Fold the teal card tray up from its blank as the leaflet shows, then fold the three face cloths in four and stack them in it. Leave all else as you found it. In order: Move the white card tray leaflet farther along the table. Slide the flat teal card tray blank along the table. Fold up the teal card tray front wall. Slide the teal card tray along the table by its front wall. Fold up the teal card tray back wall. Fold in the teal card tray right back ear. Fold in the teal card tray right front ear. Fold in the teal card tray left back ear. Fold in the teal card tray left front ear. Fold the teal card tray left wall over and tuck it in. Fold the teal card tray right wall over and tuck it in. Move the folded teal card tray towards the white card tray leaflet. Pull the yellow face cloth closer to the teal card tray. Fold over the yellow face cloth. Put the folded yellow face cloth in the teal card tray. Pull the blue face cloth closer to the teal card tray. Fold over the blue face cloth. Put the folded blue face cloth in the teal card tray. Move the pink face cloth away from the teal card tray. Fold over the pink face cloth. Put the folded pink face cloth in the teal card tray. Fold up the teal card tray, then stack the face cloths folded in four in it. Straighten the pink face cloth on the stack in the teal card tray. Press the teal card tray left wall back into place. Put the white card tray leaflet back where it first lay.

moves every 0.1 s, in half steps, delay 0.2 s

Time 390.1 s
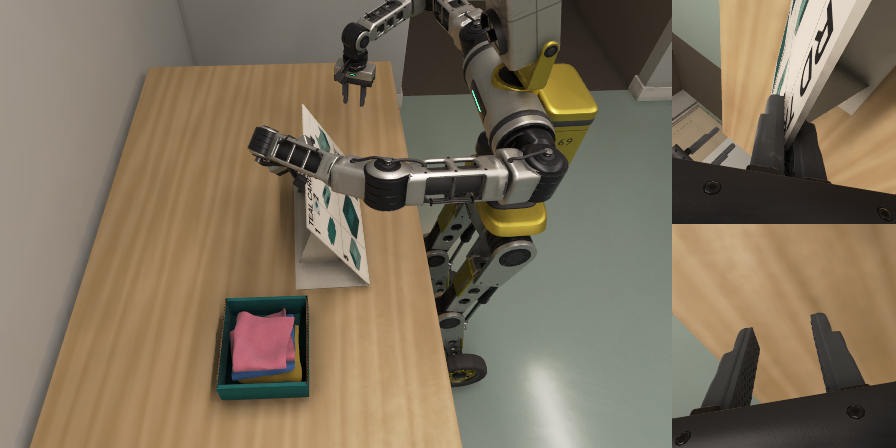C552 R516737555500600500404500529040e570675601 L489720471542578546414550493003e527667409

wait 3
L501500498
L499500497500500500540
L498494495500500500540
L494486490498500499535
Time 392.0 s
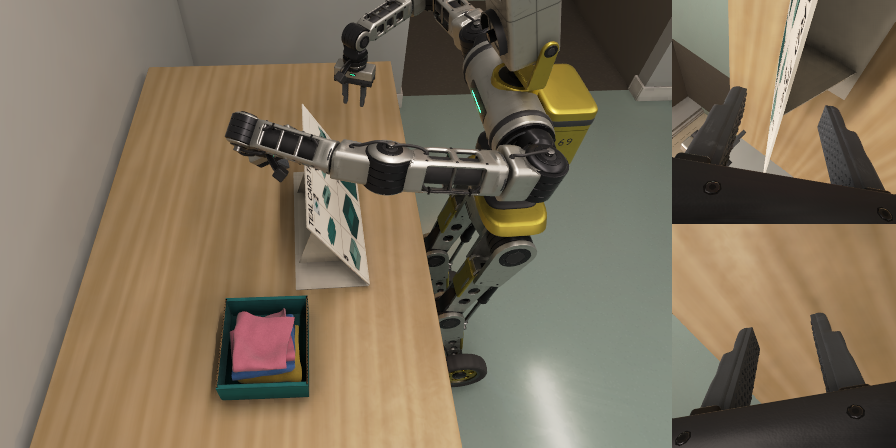C552 R516737555500600500404500529040e570675601 L481702460543580542412548499055e527661414

L505482480499514506500
L506484478497514505500
L507488481497514505500
L509488482499514506500
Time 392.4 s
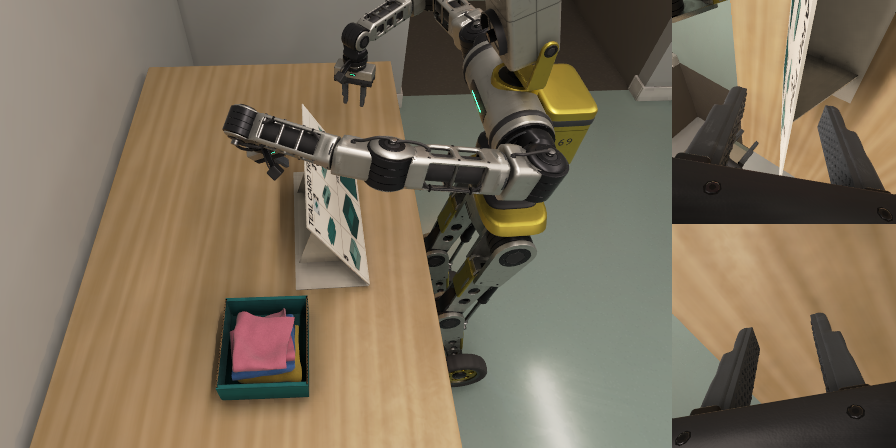C552 R516737555500600500404500529040e570675601 L482698455543582537410544508055e527658413

L509490480500514504500
L511492481498514504500
L512496484498512504500e507482481
L510498487498510504500e509484480
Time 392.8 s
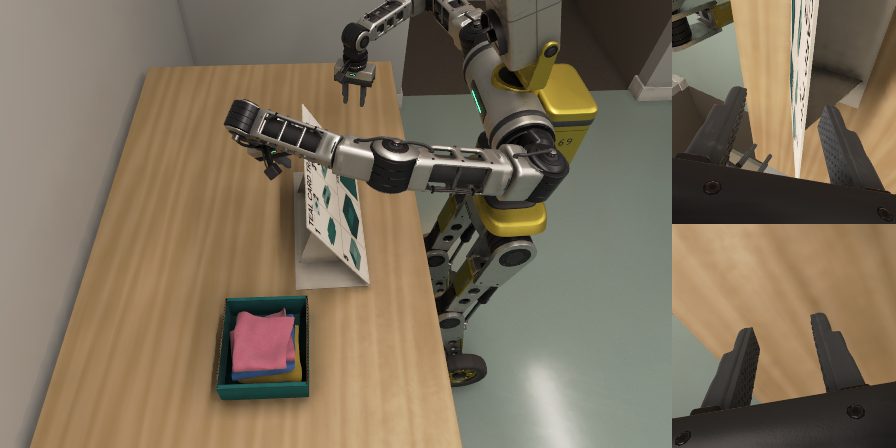C552 R516737555500600500404500529040e570675601 L485696451544584531410540517055e528656409

L509498491498508504500
L505500494
hold
hold
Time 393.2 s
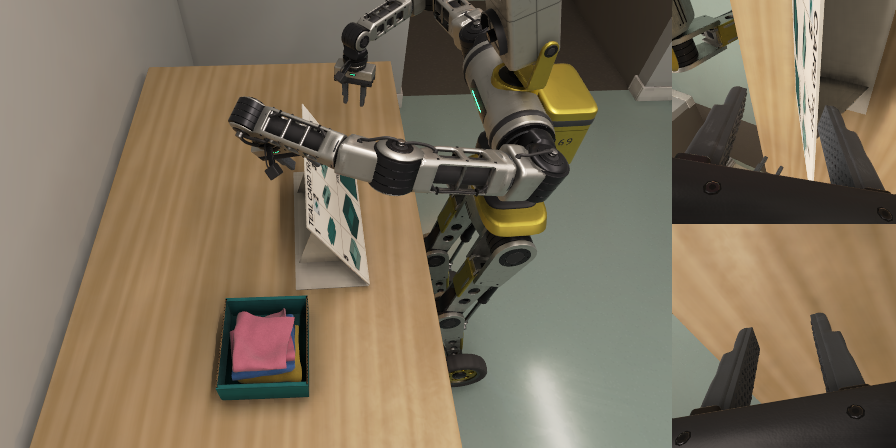C552 R516737555500600500404500529040e570675601 L487696449543586528410538522055e529653406

hold
hold
hold
hold
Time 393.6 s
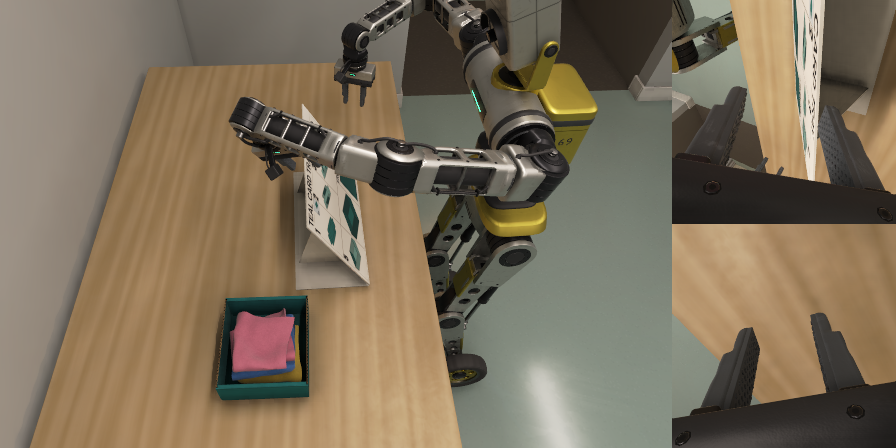C552 R516737555500600500404500529040e570675601 L487696449543586528410538522055e529653406

hold
hold
hold
hold
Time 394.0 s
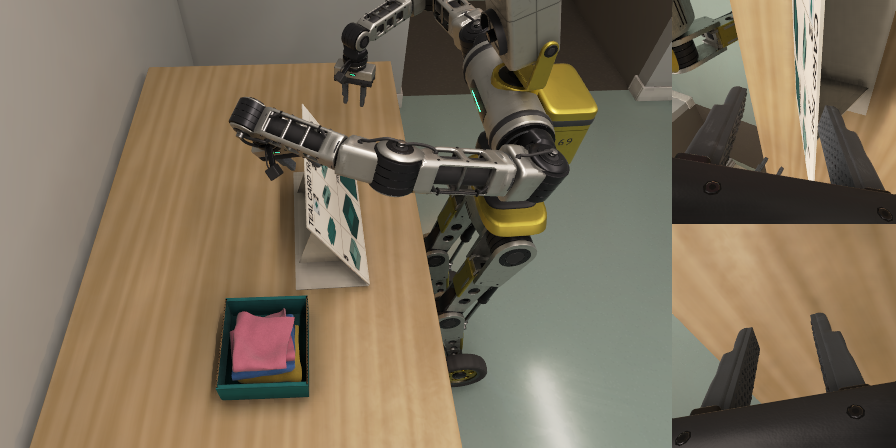C552 R516737555500600500404500529040e570675601 L487696449543586528410538522055e529653406

done
